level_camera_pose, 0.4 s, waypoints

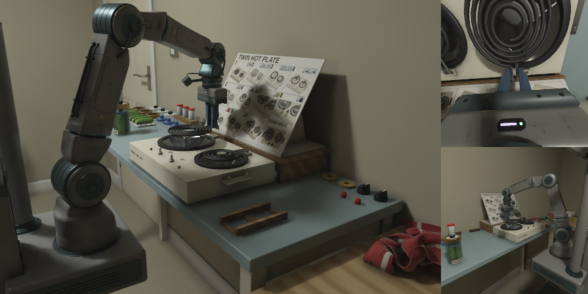R -27 287 1203, 0 100 -1, -54 0 84, 17. Base. Camera 412, 0 29 96, 100 0 0
R493572551500600499446500584017 B500500500

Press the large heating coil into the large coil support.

R491575557500600500445500584000
